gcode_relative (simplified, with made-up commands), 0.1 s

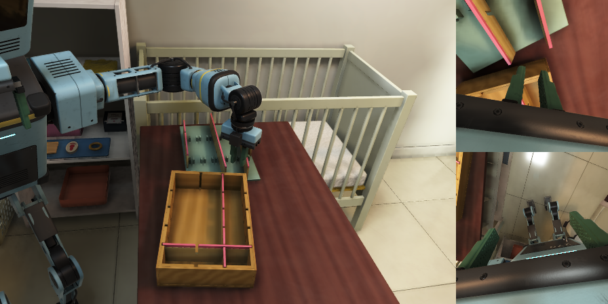R 365 21 405, 0 0 -100, 0 -100 0, 110. L 408 613 107, 1 -1 -100, 94 34 1, 22. Base. Camera 1026 -36 772, -58 57 -58, 66 75 7

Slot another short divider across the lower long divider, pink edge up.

T2 G91 G1 X-14.8 Y18.1 Z-1.0 A-0.1 B0.1 C4.3 S21.8
